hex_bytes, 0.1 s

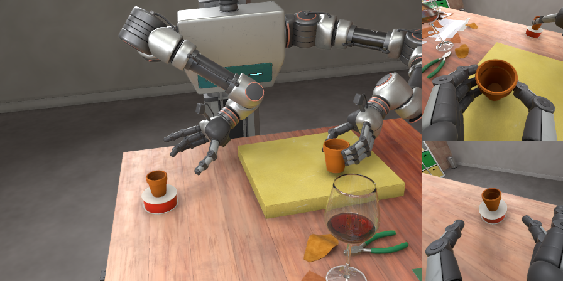R -114 589 1059, -72 48 -50, -56 0 83, 108, tips 0 -63 145, 23 102 129, 0 62 147, -23 101 130. L 283 584 1033, -72 48 -51, -56 5 83, 52, tips 0 40 145, 23 -32 147, 0 -29 147, -23 -23 146. Camera 687, -4 45 89, 100 8 0

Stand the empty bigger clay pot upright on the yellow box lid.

8408057778008008002178008008008008008008008008008008008007DE803810800800800B5A800800800800800800800800800800800800
